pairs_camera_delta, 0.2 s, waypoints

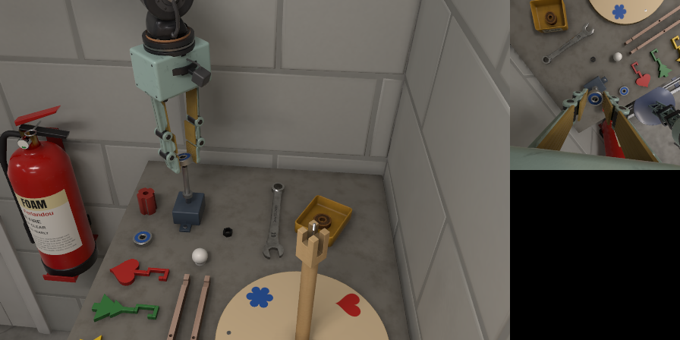R -148 -30 989, 1 79 62, -73 43 -54, 38. Base. Camera 756, 0 -78 -62

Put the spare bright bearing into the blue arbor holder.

position x=-1 y=+10 z=+6 rotation rx=+0.1 ry=-9.4 rz=-7.1 grip=-38 | base forward=+0 left=+0 turn_left=+0.0
